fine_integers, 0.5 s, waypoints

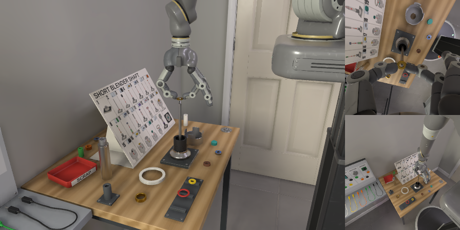R 452 28 1021, 1 1 -100, -97 -24 -1, 16, tips 0 -23 158, 30 100 174, 0 17 160, -30 100 174. Base. Camera 155 885 1326, 33 -87 -38, -94 -35 -1
45186,2841,102087,-24628,19320,0,1590,0,-2254,15828,3034,10022,17350,0,1666,16020,-3034,10030,17351,0,0,0

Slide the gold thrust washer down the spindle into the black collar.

45192,2790,98915,-24389,19145,427,82,0,-1852,15635,3034,10029,17344,0,1079,15737,-3034,10036,17345,2,0,1
